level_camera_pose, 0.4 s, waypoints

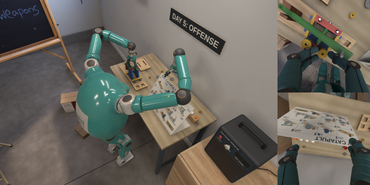R 254 865 887, -1 100 0, -64 0 77, 126, tips 0 -75 146, 12 74 147, -12 74 147. L -71 1025 1226, -2 100 2, 84 3 -54, 22, tips 0 19 145, 12 -21 147, -12 -20 146. Base. Camera 1204, 0 75 66, 100 1 0
R564716472499600500436500577126t500500500i500500500m500500500 L482756556498600502584503446022t500500500i500500500m500500500 B500500500

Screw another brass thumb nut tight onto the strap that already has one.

L482757556498600502560503420016t500498501i500505500m500503501
